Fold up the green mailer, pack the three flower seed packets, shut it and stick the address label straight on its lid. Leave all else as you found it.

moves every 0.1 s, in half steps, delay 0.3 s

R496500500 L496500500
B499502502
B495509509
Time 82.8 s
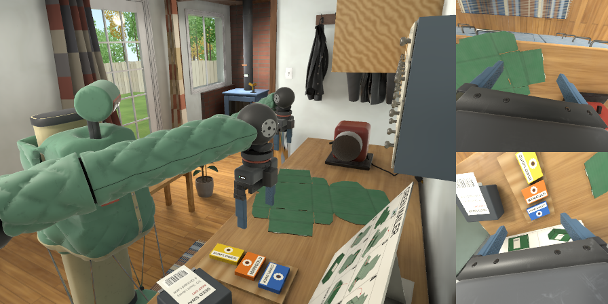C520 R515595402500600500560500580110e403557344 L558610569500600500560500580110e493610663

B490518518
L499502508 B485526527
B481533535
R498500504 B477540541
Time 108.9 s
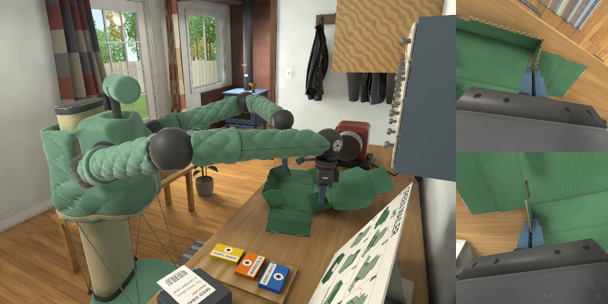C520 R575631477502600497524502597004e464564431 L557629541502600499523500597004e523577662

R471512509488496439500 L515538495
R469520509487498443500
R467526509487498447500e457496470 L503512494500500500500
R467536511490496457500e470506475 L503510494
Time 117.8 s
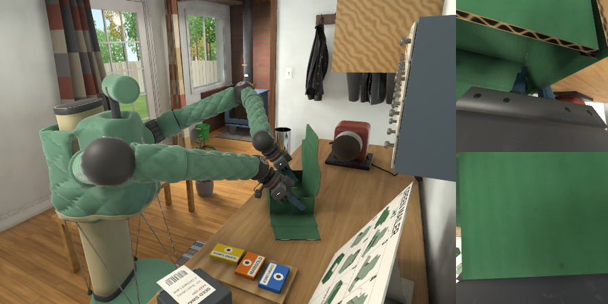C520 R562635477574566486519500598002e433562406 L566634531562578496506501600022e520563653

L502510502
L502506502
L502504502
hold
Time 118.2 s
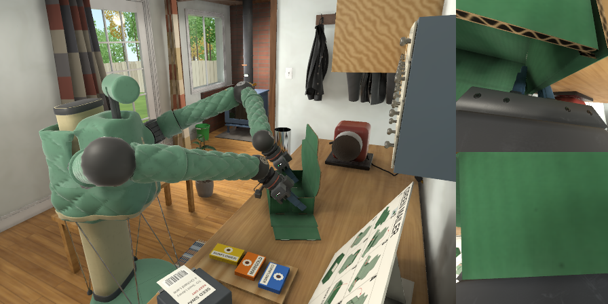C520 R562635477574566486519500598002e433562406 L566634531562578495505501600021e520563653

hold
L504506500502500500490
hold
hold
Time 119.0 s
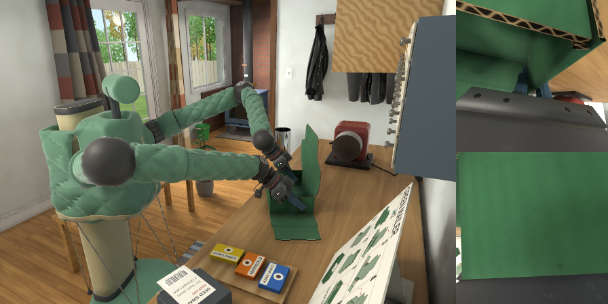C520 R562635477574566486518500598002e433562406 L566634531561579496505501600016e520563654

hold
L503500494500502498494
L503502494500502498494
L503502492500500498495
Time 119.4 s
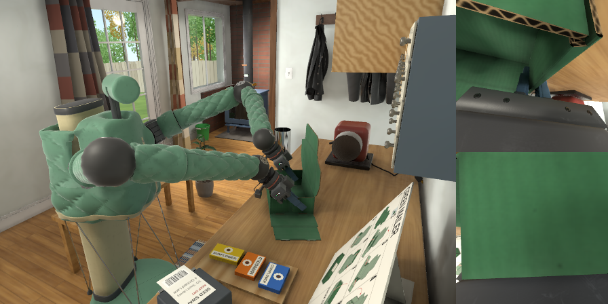C520 R562635477574566486519500598002e433562406 L566633532561579497505500600012e520562653

L503500492500500500495
L501502492500502500495
hold
hold
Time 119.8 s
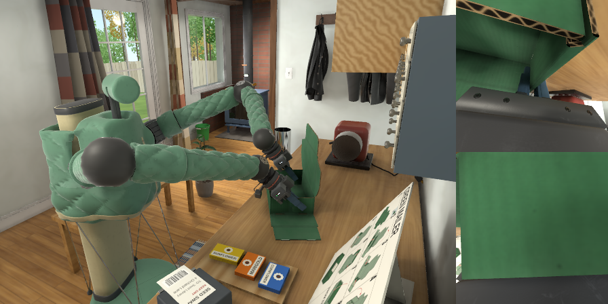C520 R562635477574566486519500598002e433562406 L566633532561579498505499600009e520562653

L511502491498506500500e495490510
L523504492498512500500
L535506493498518500500
L541508494498520500500
L541508494498520500500
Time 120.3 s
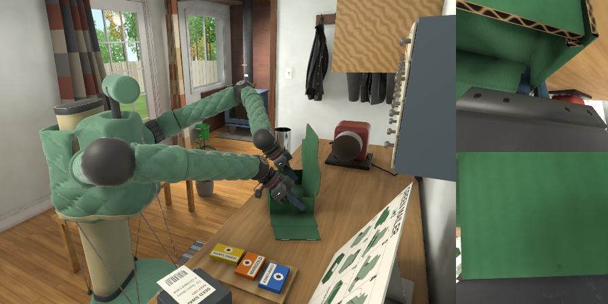C520 R562635477574566486519500598002e433562406 L566633532561579497506499600009e520562653

L535506493498516498500
L523506494500510498500
hold
hold
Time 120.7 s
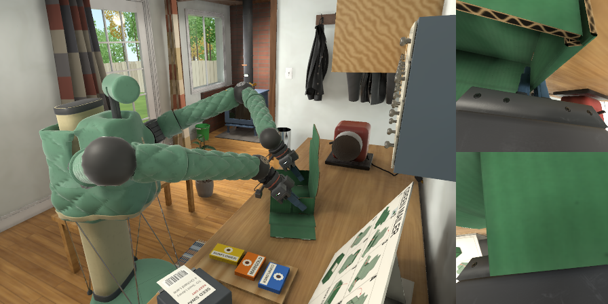C520 R562635477574566485520500598003e434561406 L573634531560579489519499598009e520564657

hold
L504506496500502500508
hold
L503518494
L501540494
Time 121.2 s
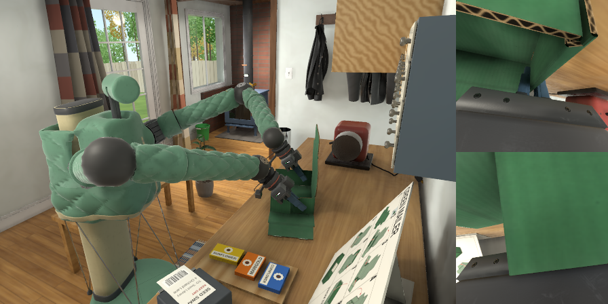C520 R562636477574565485520500598003e433562406 L575634531560579487522499597009e520565657

L499554492
L499554492
L499548492
R504518504 L501546492
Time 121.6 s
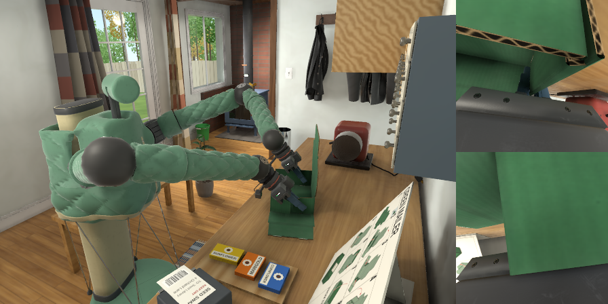C520 R562636477574566485519500598003e434562406 L575637531560579487522499597010e521566657

R504516504
R502510504
R499508506500494498520
L505540490
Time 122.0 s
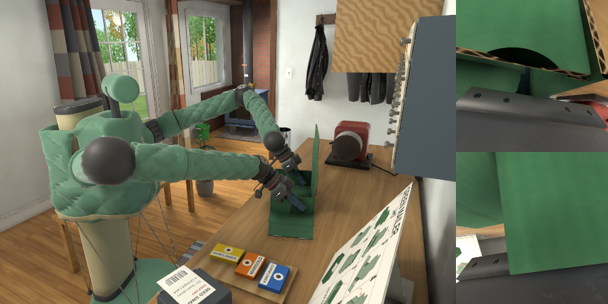C520 R562636477574566485519500598003e434562406 L575639532557582488522499598010e521568656

hold
hold
R494500497
R482484500
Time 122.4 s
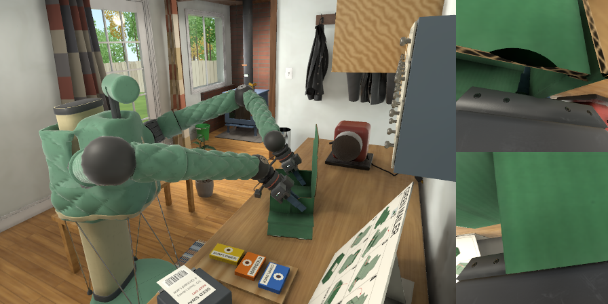C520 R562635478574566486518500598023e434562406 L575639531556582488523499597010e521568657

R464460503
R445436505502498498500
R431438491504496498513e415474468 L505536492497500490504
R423460467504494498500e394494452 L505530492497498490500
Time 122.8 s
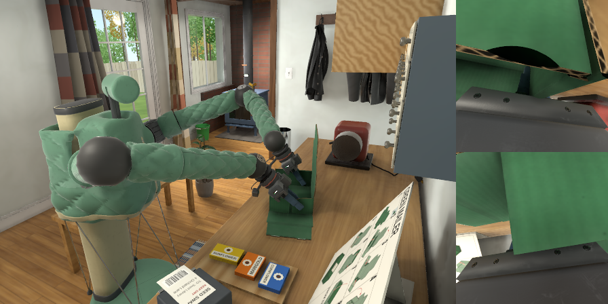C520 R559633478575565487517500599023e432561405 L575639531556582487523499597010e521568657

R421492446506494499525e385530441 L507522495499496490490
R424520436508494499500e382576429 L507516495
R429546439508494497513e391590437 L507512495497496490500
R432568449506494497500 L507512495495496489500
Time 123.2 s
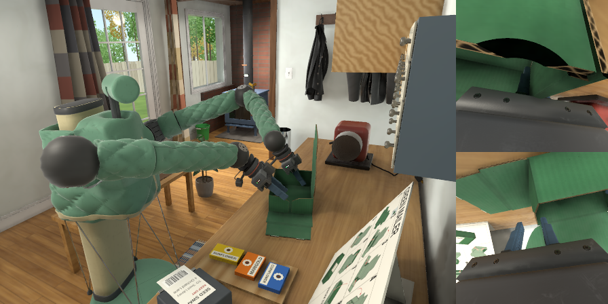C520 R543621475576564491514498599045e416558399 L575639531556582487523500597009e521568656

R443570464504494498500 L506512499487494491500
R458560476504494498500 L506512501476494496500
R488540483e463546484 L506514503472496497500e495520548
R519524486e497530494 L506514501476498496500
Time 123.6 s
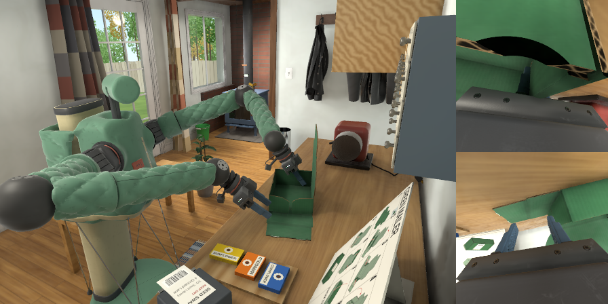C520 R528631463577563497510492599061e395575386 L575639530556582486523501597009e521568657

R542514486
R547508488 L504514496501500492500
R537508495504498502500 L505514494511498489500
R526506504508494505500 L505514494519498486500
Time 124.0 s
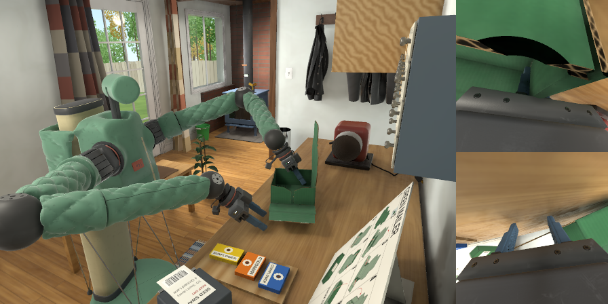C520 R528637460578563500508491599061e389584383 L575638531554580474521517596009e521572664

R521502512517484508500 L505512492522500484500
R526494521527474509500 L503514492517502486500
R530486523535468507500e491522493 L503514494511502489500
R530476527536466503500e493546489 L502516496
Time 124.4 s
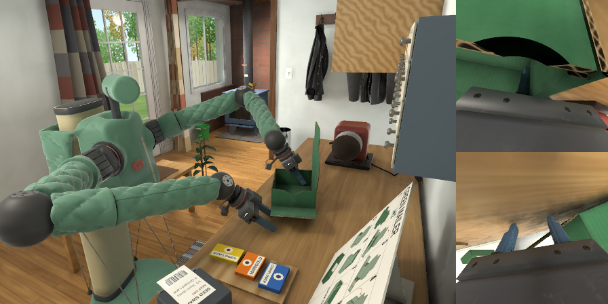C520 R534638460576565505505488599060e394583384 L575638531556581483520507598009e521570660

R526472527536468497500e495560489 L502518496
R523458530537468495506e501558492 L502520496
R521440530537470495500 L502524498505504488500
R521434536530474497508 L504526498
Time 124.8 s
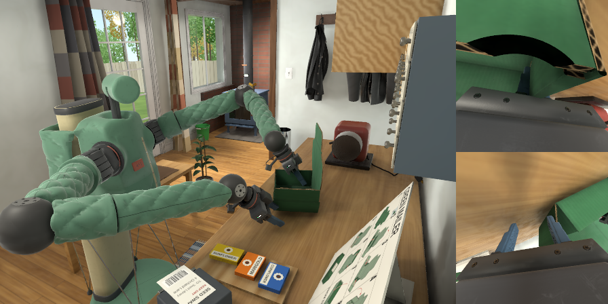C520 R539634466569563536483466592060e395587383 L575639531556582487519502598010e521568657

R524460546518486500500 L504526500
R531486557506498505500e543476514
R539506558495508510500
R545520553483516512486
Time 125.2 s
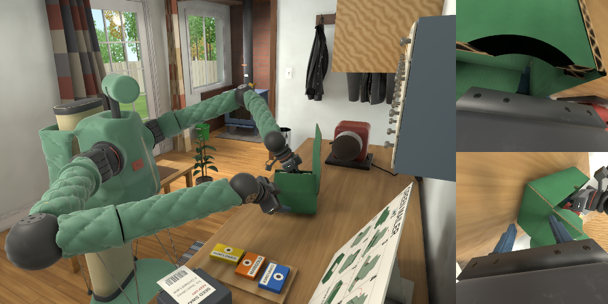C520 R543622472560551561466447578067e398596383 L575639530556582486521502598010e521567656

R544526528468528515500
R539528510456536514479
R536532497453540512500
R534534497457536510500
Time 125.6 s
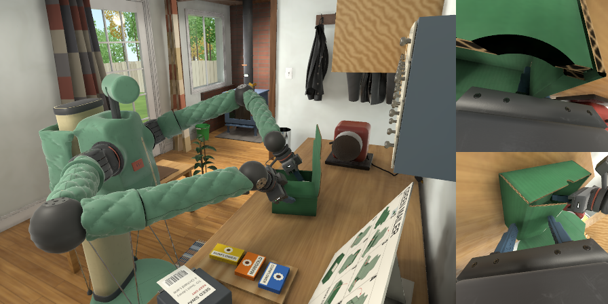C520 R550623482560559554475450583055e410590387 L575639531557582489520499598009e521567656

R526528498475522506500
R514520499492508501500
hold
hold
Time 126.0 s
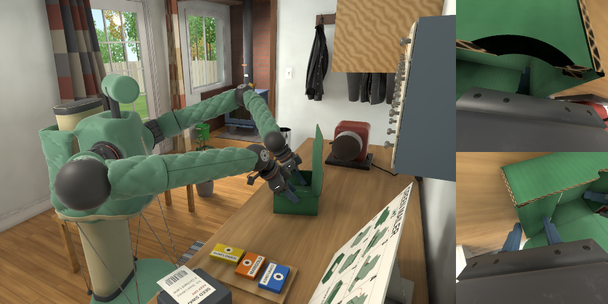C520 R555626482564575515502479598044e422571397 L575639531557582490518499598009e521567655

hold
R509528493486506503487e513480513 L503524492
R513548487473512506484e532468527
R513556487473514506500 L503522494
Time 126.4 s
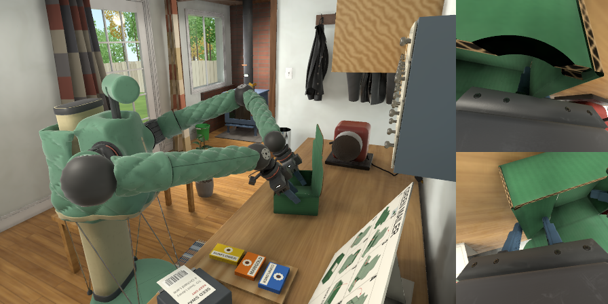C520 R556627482564576513503480598043e425569398 L575639531557582490518499598009e521567655

R509554487482512504500 L503520494
R505534488490506503490 L503518492
R504506484496500502472
R502496484 L503516492
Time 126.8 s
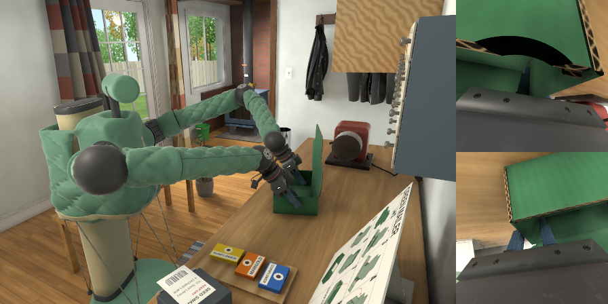C520 R557634479562578496512496599029e430565403 L575639531556582490519499598009e521567655

R503492488
R503494492498500500500
hold
hold
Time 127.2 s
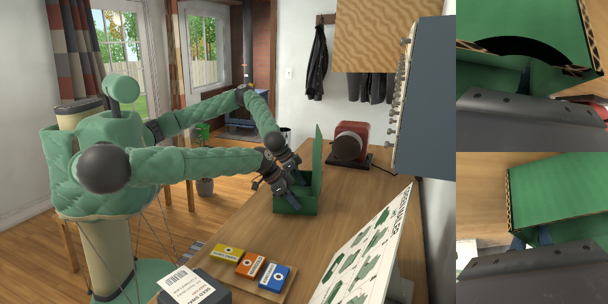C520 R558634478562579494513498599021e431565403 L575639531556582489519500598009e521567655

hold
hold
hold
R502498502
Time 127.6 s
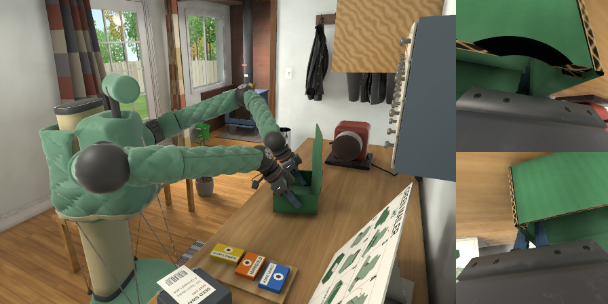C520 R558633477561579493514498599011e431564403 L575639531557582489519500598009e521567656

R502494502
R502494502
hold
hold
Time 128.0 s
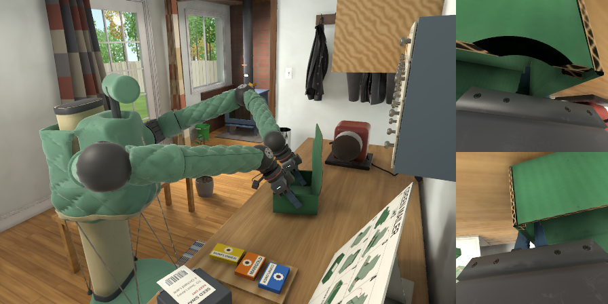C520 R558632477561579490515500599010e431564404 L575639531557582489519500598009e521567656

hold
R502500500506494499507
hold
R502518502
R500548504e495514491
R499564506
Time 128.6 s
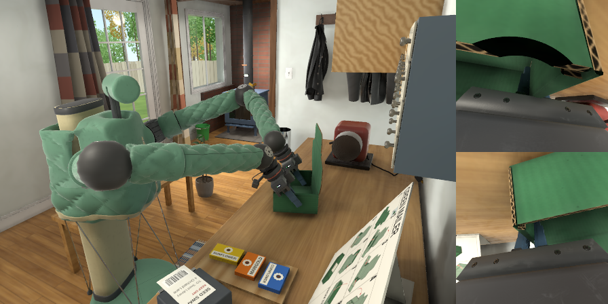C520 R558632477561579490515501599010e431563404 L575639531557582488519501598009e521567656

R499560506
R500552504
R502550504
R502538504
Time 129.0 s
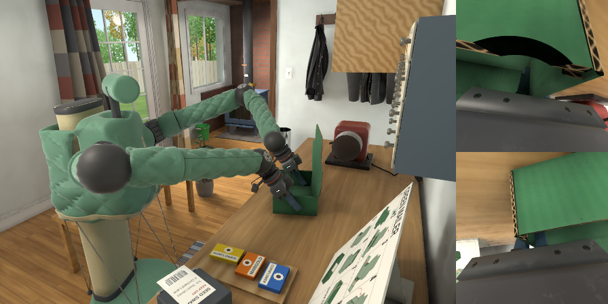C520 R557636477563578491514499599012e431565404 L575639531557582490519499598009e521567655

R504524502
R504516504500496496516 L505516494497506490519
hold
hold
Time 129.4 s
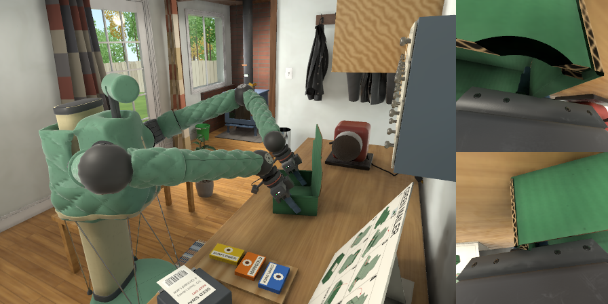C520 R557638477560579491515499599012e432565404 L575639531557582490519499598009e522567655

R504518500
hold
hold
R500506498 L496510500
